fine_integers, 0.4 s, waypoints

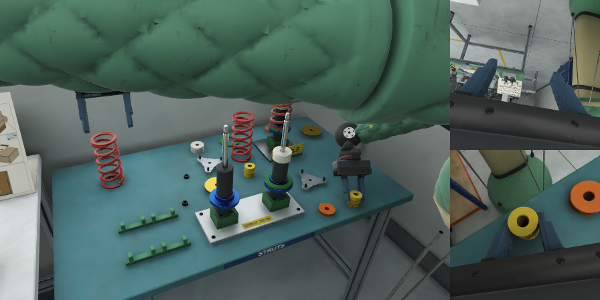R 497 -59 28, -68 18 -71, 26 97 0, 36. L 542 643 387, -71 0 -70, 0 -100 0, 80. Camera -136 605 744, 79 -27 -55, -31 -95 2
49719,-5870,2776,-3079,-23378,-1253,3631,54183,64330,38714,28995,-57,-12081,7972

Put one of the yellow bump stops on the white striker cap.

51023,-963,15557,-3075,-23374,-1265,2654,54182,64363,38697,29007,-37,-12081,7972
